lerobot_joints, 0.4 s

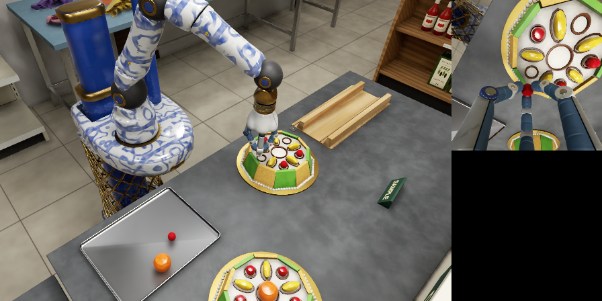R joints -22 20 6 104 -3 57 17, 449 194 958, -1 -1 -100, 98 21 -1, 17, tips 0 -15 147, 15 9 146, -15 8 147. Torso joints 494. Base. Camera 940 -403 1675, -53 49 -69, 68 74 1
{"j1.pos": -22.1, "j2.pos": 19.9, "j3.pos": 5.6, "j4.pos": 104.0, "j5.pos": -2.7, "j6.pos": 56.8, "j7.pos": 16.9, "grip.pos": 12, "thumb_x.pos": 0.0, "thumb_y.pos": -15.2, "thumb_z.pos": 146.7, "index_x.pos": 14.7, "index_y.pos": 8.6, "index_z.pos": 146.4, "middle_x.pos": -14.7, "middle_y.pos": 8.4, "middle_z.pos": 146.6, "t1.pos": 494.5, "forward.pos": 0.0, "left.pos": 0.0, "turn_left.pos": 0.0}

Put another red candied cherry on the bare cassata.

{"j1.pos": -23.6, "j2.pos": 22.2, "j3.pos": 6.1, "j4.pos": 103.9, "j5.pos": -2.7, "j6.pos": 54.4, "j7.pos": 18.8, "grip.pos": 2, "thumb_x.pos": 0.0, "thumb_y.pos": -9.9, "thumb_z.pos": 144.4, "index_x.pos": 7.7, "index_y.pos": 5.0, "index_z.pos": 143.3, "middle_x.pos": -8.0, "middle_y.pos": 5.0, "middle_z.pos": 143.6, "t1.pos": 494.5, "forward.pos": 0.0, "left.pos": -0.1, "turn_left.pos": 0.0}
